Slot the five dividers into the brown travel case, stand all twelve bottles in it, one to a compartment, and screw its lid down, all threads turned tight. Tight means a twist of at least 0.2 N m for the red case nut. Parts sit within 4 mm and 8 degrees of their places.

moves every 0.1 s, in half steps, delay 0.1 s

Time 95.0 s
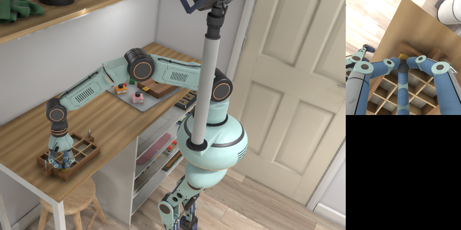C537 R428761498509599485414515549015t500484645i514508645m487507645e493658539

hold
R500500500
hold
R501486503
R505466510500502500500t500498500i501501500m499501500
R518456532502508501500
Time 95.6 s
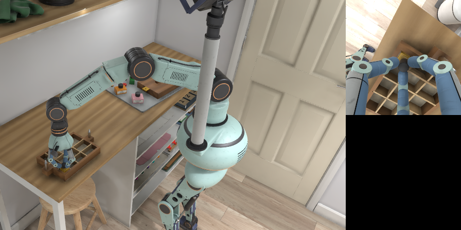C537 R429757500508599486415514550018t500483645i515509645m485508644e493655539

R531456559503514499500t500497501i502502501m498502501
R545466581503520497500t500497501i503502501m497502501
R554480595503522497500t500497501i503502501m496502501
R561492606503524497500t500497501i503501501m497502501
R563498611506526496500i502501501
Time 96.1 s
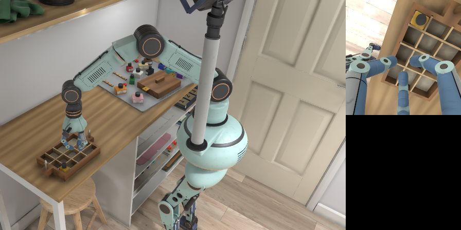C537 R441751522507599486425514565026t500479646i518511646m482510645e502635552

R564500614506528496500m499501501
R564500614506528496500
R564500614506528496500
R564500616505526498500t500499500m499500500
R564500616505526498500
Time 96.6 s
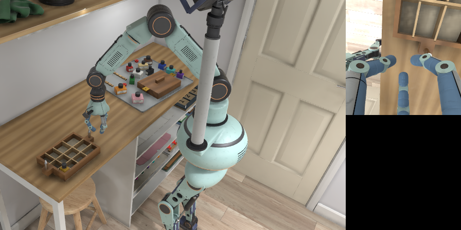C537 R458750553505599489445513582029t500478646i519511646m480511646e511622568

R564500616505528498500
R564502616506528496500
R564502614506526496500
R564500614505526498500
R564500616505528498500
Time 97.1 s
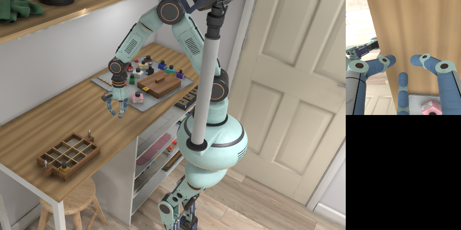C537 R476750585505599491468510594030t500477646i519511646m480511646e520615583

R564500616505528498500
R564500616505526498500
R563500617505528498500
R564502616505528498500
R565500618505528498500
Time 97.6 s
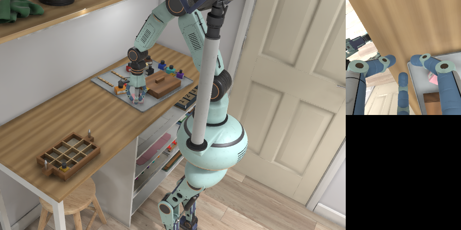C537 R494750616503600492495508600030t500477646i519511646m480511646e530613598

R564500616505526498500
R565500618505528498500
R563500617507528498500
R564500616506526500500
R564500616504526500500
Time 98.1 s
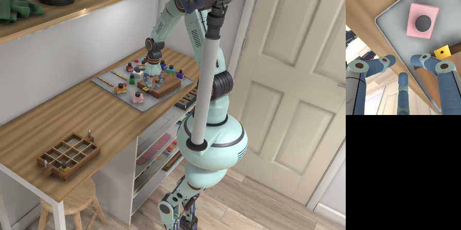C537 R512750648502600495521505598030t500477646i519511646m480511646e539615613

R563500617505528498500
R564500620505528498500
R565500616504526500500
R564500616504528500500
R565500616504528500500
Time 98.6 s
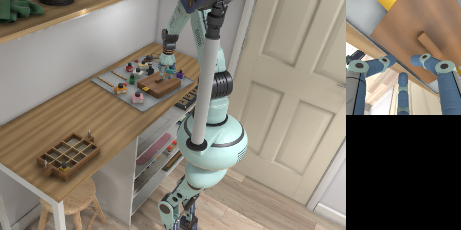C537 R529750679501600497546502589030t500477646i519511646m480511646e548621628

R565502618504528500500
R565502618504528500500
R564500616504526500500
R560500608504524500500
R553504592504522500500
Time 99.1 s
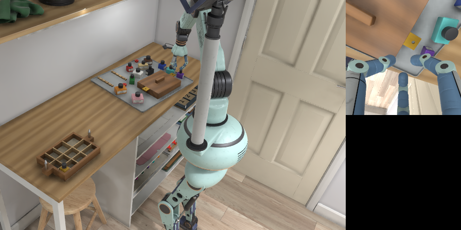C537 R546750710500600499567501574030t500477646i519511646m480511646e558634643

R534516562502516501500
R514530526
R502528507
hold
hold
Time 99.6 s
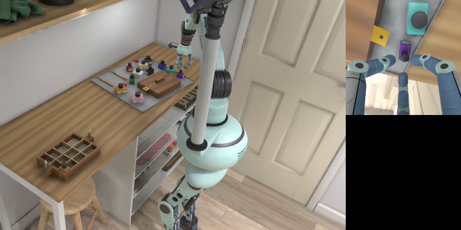C537 R551756719500600500572501570030t500477646i519511646m480511646e561642649

R500510500502508501500
R501522503500518500500
R501528503501518498500
R501530503501512498500t500505500i495497500m505498500
R499528502t500504500i498499499m502499499
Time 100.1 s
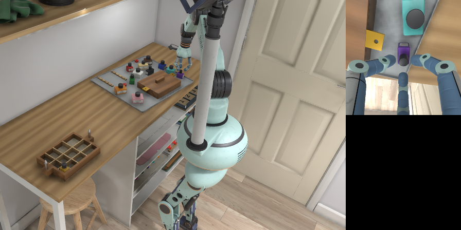C537 R551761719500600500579500561028t500478646i519511647m480511646e560645651

R500524500t500507498i490494496m509495496
Rt500504500i496498500m504498500
R500504500i498499501m506496501
Rt500499500m498501501
Rt500506496i491495494m508496495
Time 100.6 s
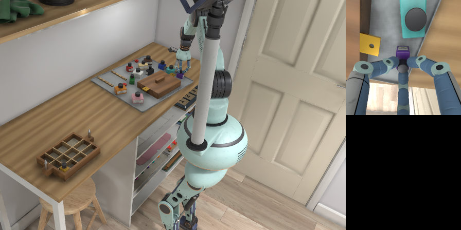C537 R551764719500600500580500561017t500483646i514508646m486508646e560647652

Rt500511494i485491491m513492491
Rt500509496i489494493m510494494
R500496500t500510496i488493493m511493493
R500478500t500510495m512493493
R498456499i488492492
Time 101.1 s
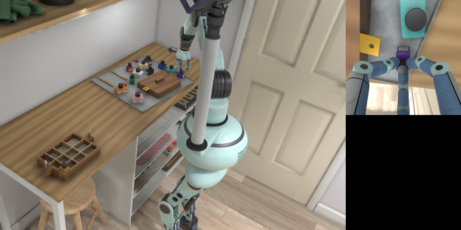C537 R551762719500600500580500561013t500485645i511507645m487507644e560646651

R496428494500498500500t500511495i487492492
R491412484500494500500m513493492
R479410464500486500500t500512494i486491491m514492491
R465426444498478499500t500514493i484490489m516490490
R451450424498470499500t500515492i483489488m517490489
